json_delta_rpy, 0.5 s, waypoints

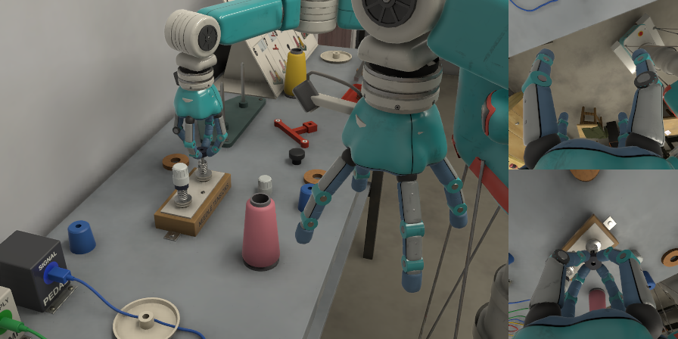R 596 -192 99, 0 0 -100, -89 46 0, 18, tips 0 -15 122, 16 0 121, 0 16 122, -15 0 122. L 445 304 283, 0 0 -100, 0 -100 0, 126, tips 0 73 123, 73 0 123, 0 -73 123, -73 0 123. Base. Camera 612 698 599, -11 -84 -52, -99 13 -1

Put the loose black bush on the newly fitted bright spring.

{"right": {"position": {"x": -0.1, "y": 0.1, "z": -12.2}, "rotation": {"roll": 0.0, "pitch": 0.1, "yaw": 0.4}, "grip": 0.02, "thumb": {"thumb_x": 0.0, "thumb_y": 9.2, "thumb_z": -5.2}, "index": {"index_x": -12.3, "index_y": 0.0, "index_z": -5.8}, "middle": {"middle_x": 0.0, "middle_y": -14.8, "middle_z": -8.1}, "ring": {"ring_x": 12.3, "ring_y": 0.0, "ring_z": -5.8}}, "left": {"position": {"x": 0.0, "y": 0.0, "z": -0.1}}, "base": {"forward": -0.1, "left": 0.0, "turn_left": 0.0}}
